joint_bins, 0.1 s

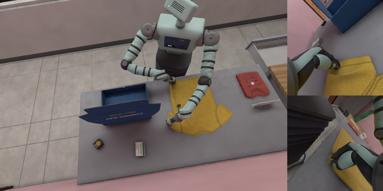R joints 66 39 -72 117 95 -64 -6, 318 28 813, -1 2 -100, -32 95 2, 0, tips 12 35 103, 17 47 105, 2 48 105. L joints 67 19 -26 50 77 -75 -9, 670 78 813, 0 1 -100, -63 78 1, 0, tips 12 -42 104, 18 -39 105, 3 -39 105. Torso joints 205. Base. Camera 928 5 1889, -37 -15 -92, -26 96 -6

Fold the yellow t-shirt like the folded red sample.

130 128 127 128 128 127 130 0 128 128 128 128 127 127 128 128 128 127 129 129 131 129 127 129 0 128 128 128 128 128 128 128 128 128 128 128 128 128
